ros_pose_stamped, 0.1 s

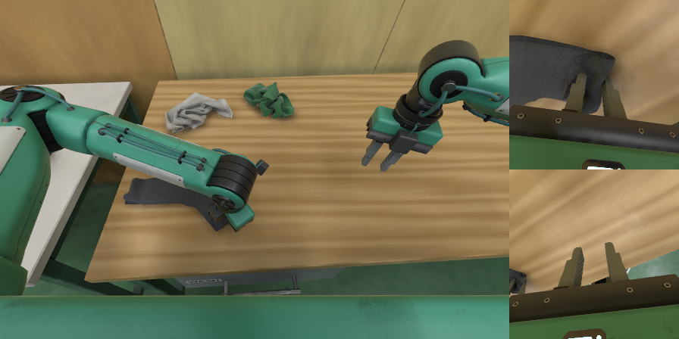R 445 -270 951, 0 9 -100, -32 -94 -8, 30. L 382 63 818, 17 13 -98, -77 -60 -22, 23. Base. Head 0 52. Camera 129 -2 1332, 61 0 -79, 0 -100 0
right_pose: {position: {x: 0.4454, y: -0.2695, z: 0.9507}, orientation: {x: -0.986, y: 0.161, z: 0.008, w: 0.042}}
right_gripper: {position: 0.0301}
left_pose: {position: {x: 0.3821, y: 0.0633, z: 0.8183}, orientation: {x: -0.893, y: 0.436, z: -0.048, w: 0.099}}
left_gripper: {position: 0.0229}
base: {forward: 0.0000, left: 0.0000, turn_left: 0.000}
head: {pan: -0.001, tilt: 0.907}

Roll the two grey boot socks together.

right_pose: {position: {x: 0.4456, y: -0.2695, z: 0.9506}, orientation: {x: -0.986, y: 0.161, z: 0.008, w: 0.042}}
left_pose: {position: {x: 0.3830, y: 0.0641, z: 0.8155}, orientation: {x: -0.892, y: 0.436, z: -0.049, w: 0.107}}
head: {pan: -0.003, tilt: 0.907}
